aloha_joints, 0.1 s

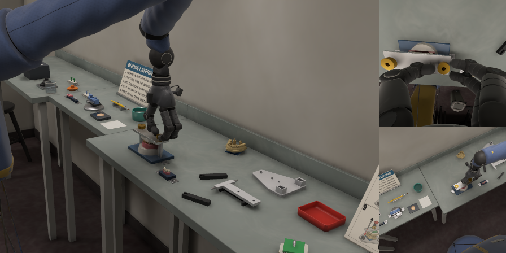R joints 124 33 -126 125 -62 14 -98, 620 -157 902, 0 0 -100, 9 -100 0, 30, tips 0 -27 159, 15 26 160, -15 26 160. Torso joints 588. Camera -23 -1300 1413, 52 78 -34, 84 -54 4
[2.168, 0.583, -2.201, 2.190, -1.075, 0.241, -1.717, 0.20, 0.000, -0.027, 0.159, 0.015, 0.026, 0.160, -0.015, 0.026, 0.160, 0.588]

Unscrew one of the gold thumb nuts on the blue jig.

[2.150, 0.594, -2.174, 2.187, -1.102, 0.236, -1.302, 0.20, 0.000, -0.026, 0.158, 0.015, 0.027, 0.160, -0.015, 0.026, 0.160, 0.587]
